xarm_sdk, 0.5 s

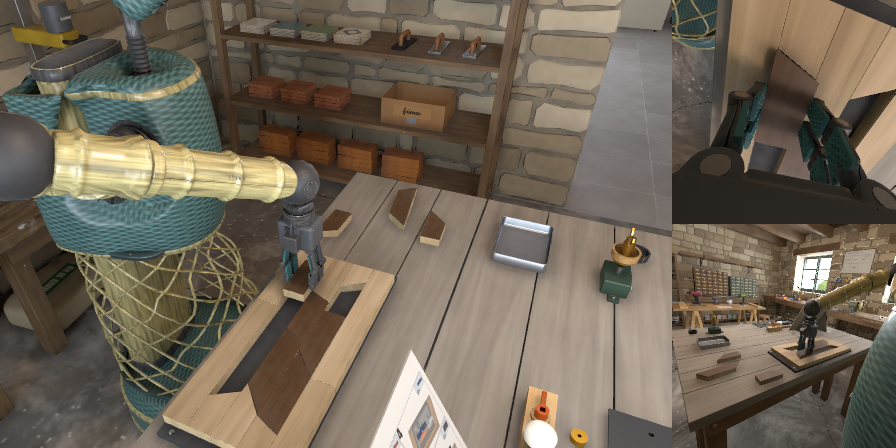R 534 -263 68, 0 -1 -100, 99 -14 0, 48. Camera 841 -1050 800, -23 78 -58, 96 27 -1
arm.set_servo_cartesian([534.5, -263.2, 67.8, 179.8, 0.3, 81.9])
arm.set_gripper_position(368)

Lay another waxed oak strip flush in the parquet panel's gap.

arm.set_servo_cartesian([534.9, -262.6, 53.4, 179.8, 0.3, 81.9])
arm.set_gripper_position(536)
